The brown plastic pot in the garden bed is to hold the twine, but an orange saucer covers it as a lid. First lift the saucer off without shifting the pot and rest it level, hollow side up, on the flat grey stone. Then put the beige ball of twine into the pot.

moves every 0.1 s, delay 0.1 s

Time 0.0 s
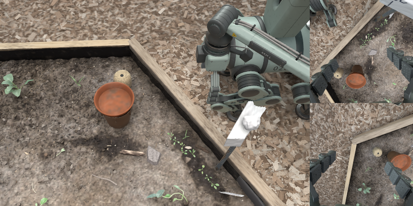C558 R487673489500600500504500400116e535622558 L539688385500600500505500400116e610639340

hold
L499501500
L496503502
L492507504500502500500
L486512507499503500500
L480517510498503500500e475506505
L475522514497504500500e470507507
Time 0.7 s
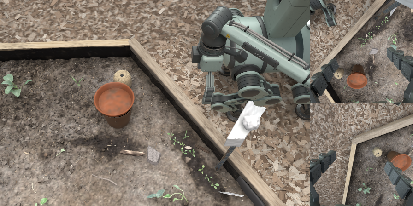C558 R487673489500600500504500400116e535622558 L536691387500600499502499400116e606640341

L471525516497506500500e464509511
L469529520496507500500e461510514
L467531523494508501500e456509519
L465532525492509501500e455507522
L465533527491511502500e454507527
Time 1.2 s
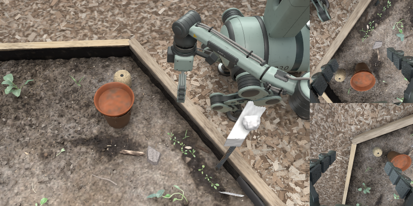C558 R487673489500600500504500400116e535622558 L520706397501600492491492401116e585645348

L465532528489512504500e455506531
L466530528488513505500e457504534
L467527529488513505500e460502536
L468523528488514506500e463500538
L468519526487514507500e468498537
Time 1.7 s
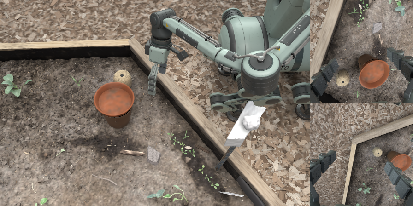C558 R487673489500600500504500400116e535622558 L501723412492596472470471409116e560648366

L470514524488513507500e472499537
L473510523489513507500e477498534
L476506521490512507500e482498530
L480503518492510506500e487498524
L484502514494508505500e489498521
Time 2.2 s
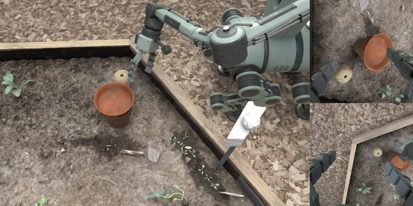C558 R487673489500600500504500400116e535622558 L485730425472585455455447428116e546647386

L489501510495506504500e493497514
L494500506
hold
hold
hold
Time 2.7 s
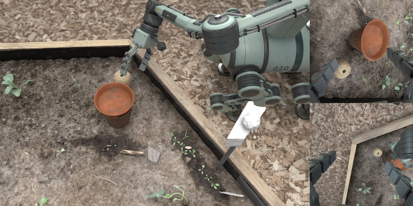C558 R487673489500600500504500400116e535623558 L480731430463580452452440437116e542646393

L496509494500500500460
L492518489500500500460
L490524485500500500460
L489524485
L490521487500501501460
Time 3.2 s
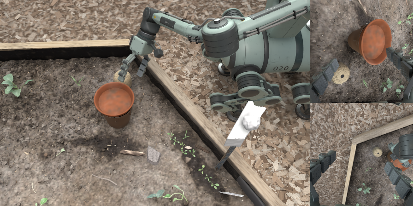C558 R487673489500600500504500400116e535623558 L477737426464580452452440437111e543650393

L493515491500501501460
L497507495500500500460
L499502499500500500460
L500500501500500500464
L500500500500500500460
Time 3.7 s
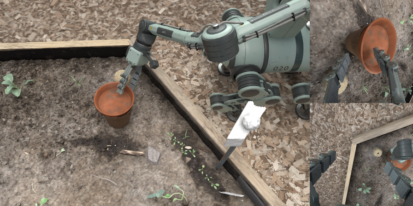C558 R487673489500600500504500400116e535623558 L474744421463580452452439437056e543654394

L500500500500500500460
L500500500500500500472
hold
hold
hold
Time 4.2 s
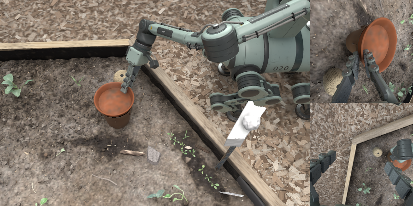C558 R487673489500600500504500400116e535623558 L474744422463580452452440437012e543654394

hold
hold
L500492499499501501500
L501485498e499487496
L504478491498499502500e501485491
L511479484497497502500
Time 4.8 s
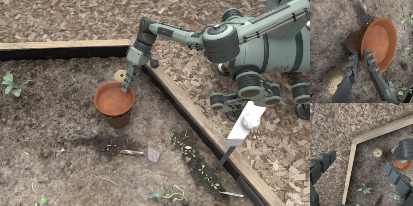C558 R486674489500600500504500400116e535623558 L474742421463580453451440437012e544652392

L520486473498493502500
L525494465498489502500
L527500461497486501500
L528504461497485501500e512502482
L527510462497486502500e511504485
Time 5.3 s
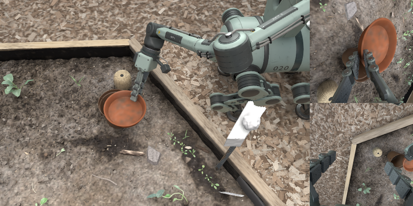C558 R486673489500600500504500400116e535622558 L485737406470579446462439431012e550649380

L525519465497486502500e510510489
L522528470497486501500e506518497
L517533476496486501500e502521504
L513534483497488501500e498522510
L509531489497491501500e498522512
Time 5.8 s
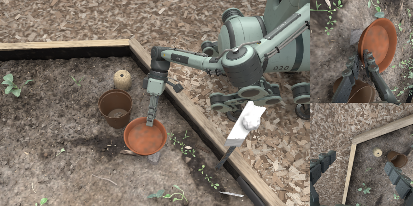C558 R487673489500600500504500400116e535622558 L498751387486577438483436425012e555655375

L506525492497495501500e499518510
L504519495498499501500e499511507
L502509497
hold
hold
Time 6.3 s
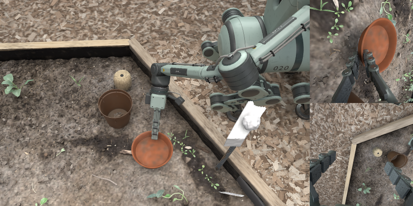C558 R487673489500600500504500400116e535622558 L501764383491577436491436424012e555663378

hold
L500497501497500501500
L500499500
L501507500
L501515500
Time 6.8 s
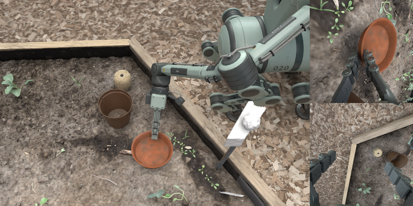C558 R487673489500600500504500400116e535622558 L501765383490576436491435425012e555663378

L501517500498500500500
L501516499499500500510
L500508500499500500507
hold
L501499501
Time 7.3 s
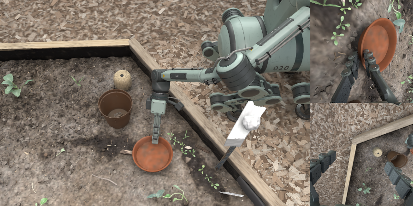C558 R487673489500600500504500400116e535622558 L501772383491576436491435425018e555669382

L501501500
hold
hold
L502490508
L502480518501500500507
L501472528505497501500e495483496
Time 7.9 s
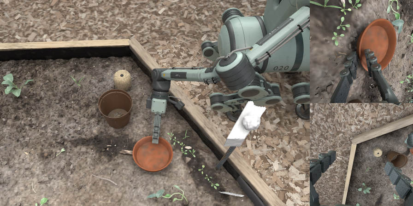C558 R487673489500600500504500400116e535622558 L502771384491575435491434425019e555668382

L500470534509494501523e495480495
L494471540512493502500
L489475544515492502538
L486477546516491502500
L484480546516491503537
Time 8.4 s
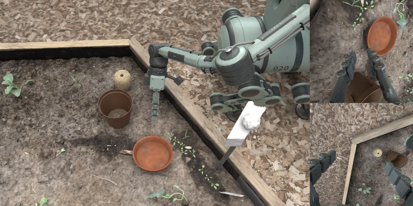C558 R487673489500600500504500400116e535623558 L500756404494586449501449414035e552660380

L479484545516491503500e491496512
L474488544516492503525
L469493542516492503500
L467498540516491503520
L464501538516491503500
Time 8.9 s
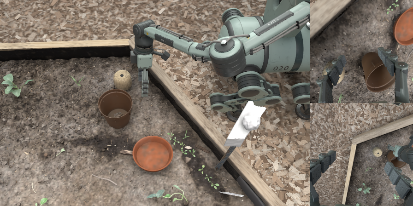C558 R487673489500600500504500400116e535623558 L487748429496597477518478404088e548660388

L463503536515492503500
L466505530510495503500
L471505524505498502500
L483504514
L494502504
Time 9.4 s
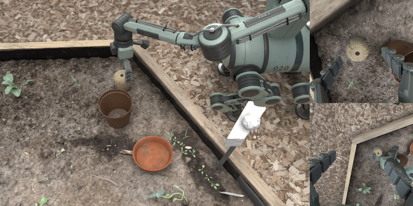C558 R487673489500600500504500400116e535623558 L469749447494600498530500405098e542665406

hold
hold
hold
hold
L499514500500500500491e500502507
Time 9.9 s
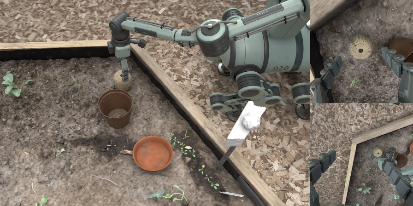C558 R487673489500600500504500400116e535623558 L467749448494600498530500405098e542665408

L499526500
L499527501
L499521501499500501500
L500512500
hold
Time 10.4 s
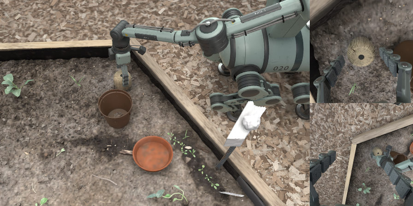C558 R487673489500600500504500400116e535622558 L467760448494600498530500405089e542669415

hold
L499500500500500500460
L500500500500500500460
L500500500500500500460
L500500500500500500460
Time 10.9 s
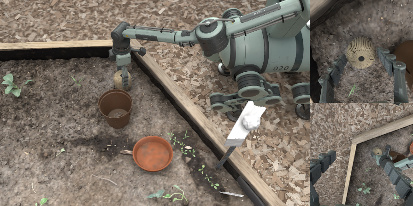C558 R487673489500600500504500400116e535622558 L467761448493600497530500405072e543670415

L500500500500500500490
L500500500500500500490
L500500500500500500490
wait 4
L500489500
L500475499
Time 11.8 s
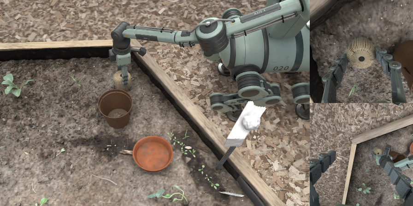C558 R487673489500600500504500400116e535623558 L467761448493600497530499405069e543670415

L499462496
L499456493
L499452490e498475477
L499453487501501499500e499475478
L499459478501502499500e501478477
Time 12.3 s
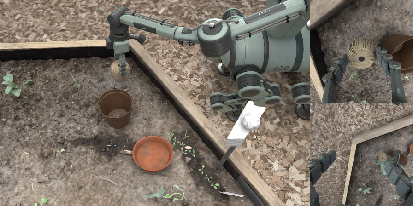C558 R487673489500600500504500400116e535623558 L466738445492600497530500404069e542660404

L498469467
L497482458500501500500
L497494453500502500500
L497502452
L497505453500501499500
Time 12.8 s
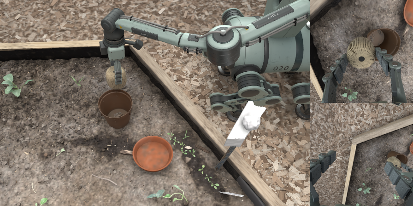C558 R487673489500600500504500400116e535623558 L465727424493600499526500404069e545653390

L497505459
L498504467
L499501481
Le500496498
hold
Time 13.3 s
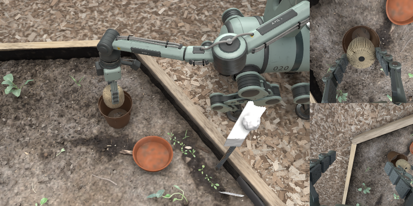C558 R487673489500600500504500400116e535623558 L464729407494600499526501403069e548654384

hold
hold
hold
L499511500500501501500
L499524501
L500532501
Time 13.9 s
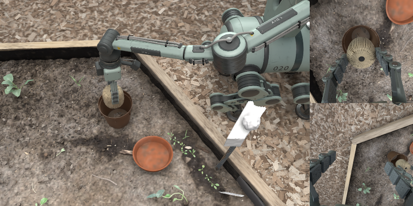C558 R487673489500600500504500400116e535623558 L463731407493600499525500403069e548654385

L500533501
L500535500
L500536500
L500533500
L500528501
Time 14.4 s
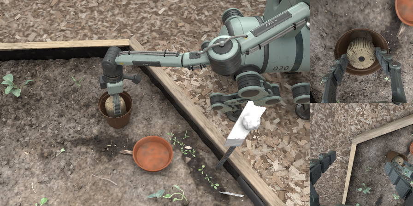C558 R487673489500600500504500400116e535623558 L463750407493600499525500403069e547664392

L499521501
L500516500
L500508500
L500502500
hold
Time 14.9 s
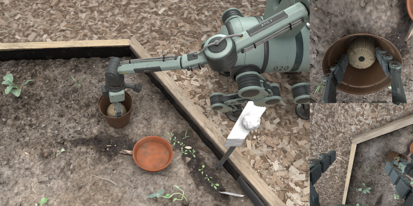C558 R487673489500600500504500400116e535623558 L463761408493600499525500403069e547669398

hold
L500500500500500500510
L500500500500500500505
hold
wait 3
L500494500
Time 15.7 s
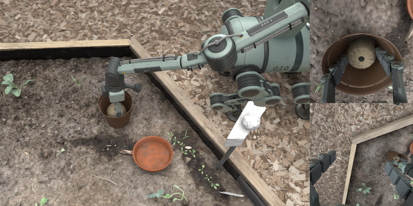C558 R487673489500600500504500400116e535623558 L463761408493600499525500403074e547669399

L500485500e500490489
L500475499e500484484
L500467499
L501460500500500500505
L502456501
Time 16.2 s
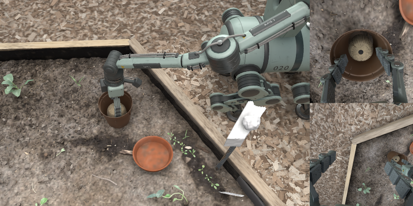C558 R487673489500600500504500400116e535622558 L463751407493600498525500403074e547663392

L505455502500500499540
L511456503500500499540
L514461504501500500540e509480477
L515467504501500500536e507481481
L511477503e506488488
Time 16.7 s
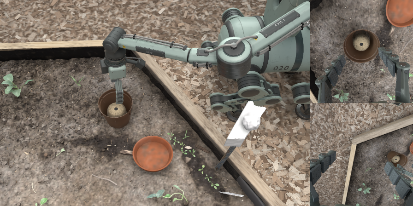C558 R487673489500600500504500400116e535622558 L468727409492600498525500403092e551652379

L505490501
hold
L500501500500500499500
hold
hold
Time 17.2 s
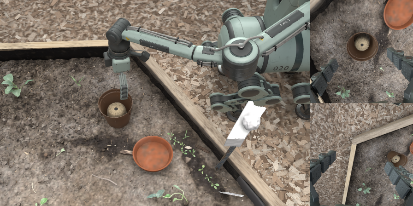C558 R487673489500600500504500400116e535622558 L471721409492600498525500403116e552649376

hold
hold
hold
hold
hold
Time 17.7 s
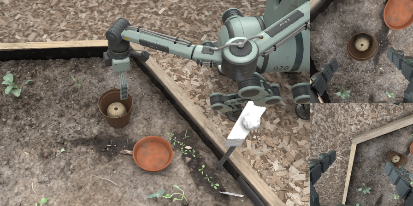C558 R487673489500600500504500400116e535622558 L471721409493600498525500403116e552649376

hold
hold
hold
hold
hold
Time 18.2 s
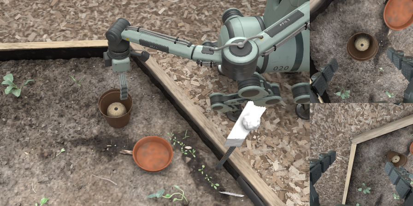C558 R487673489500600500504500400116e535622558 L471721409493600498525500403116e552649376

done
